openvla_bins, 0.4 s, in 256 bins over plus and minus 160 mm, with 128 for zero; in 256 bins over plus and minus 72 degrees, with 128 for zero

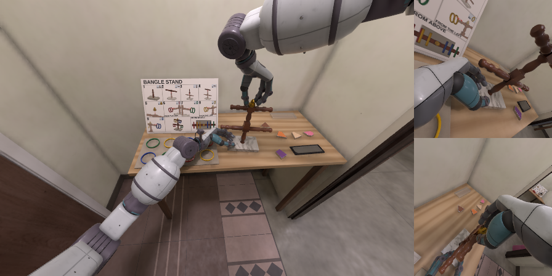R 189 -156 576, 1 73 69, 97 -16 16, 28, tips 22 34 153, 34 82 155, 9 83 154. L 124 15 714, 94 28 19, -2 60 -80, 30, tips 22 -33 153, 34 -83 155, 9 -83 154. Base. Camera 554, 0 -72 -70

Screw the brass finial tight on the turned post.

128 128 128 128 70 74 60 128 128 128 128 128 128 128 128 128 128 128 128 128 128 128 67 128 128 128 128 128 128 128 128 128 128 128 128
